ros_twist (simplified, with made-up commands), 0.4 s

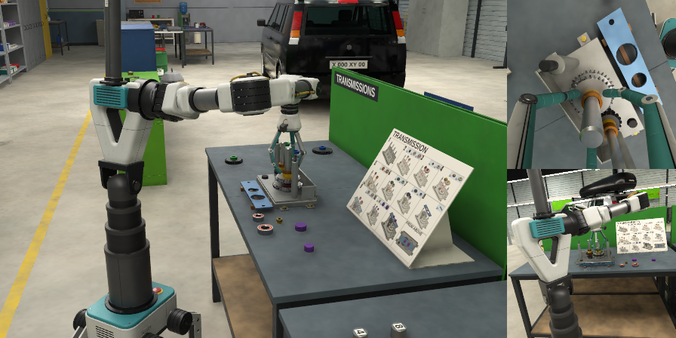R 275 -522 98, 0 0 -100, 34 94 0, 46, tips 0 -29 199, 26 15 199, -25 15 200. Base. Camera -1268 -1204 665, 84 44 -32, 47 -88 0

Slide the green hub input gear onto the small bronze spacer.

twist: {linear: {x: 0.000, y: 0.001, z: 0.100}, angular: {x: 0.00, y: 0.00, z: 0.00}}
gripper: {position: 0.030}
thumb: {thumb_x: 0.000, thumb_y: 0.012, thumb_z: -0.002}
index: {index_x: -0.015, index_y: -0.012, index_z: -0.005}
middle: {middle_x: 0.018, middle_y: -0.012, middle_z: -0.005}
cmd_vel: {linear: {x: 0.000, y: 0.000}, angular: {z: 0.000}}
